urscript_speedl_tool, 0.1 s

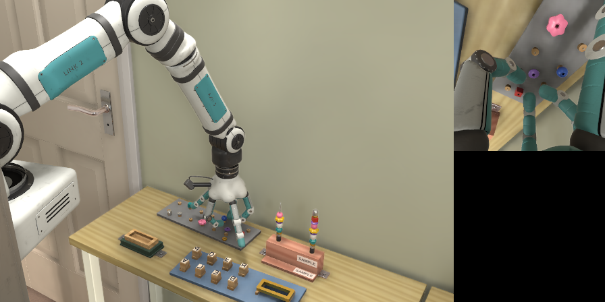R 1 794 1174, 0 100 -1, 81 0 58, 25, tips 0 -21 133, 110 -36 132, 12 17 133, -12 16 133, -113 -37 129. Base. Camera 832, 0 44 90, 100 0 0

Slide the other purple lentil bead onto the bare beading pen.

speedl(in_tool([0.003, 0.002, 0.001, 0.00, 0.00, 0.00]), a=5)
rq_move(214)
set_thumb([0.000, 0.000, 0.000])
set_index([0.000, 0.000, 0.000])
set_middle([0.000, 0.000, 0.000])
set_ring([0.000, 0.000, 0.000])
set_little([0.000, 0.000, 0.000])
set_base([0.000, 0.000, 0.00])
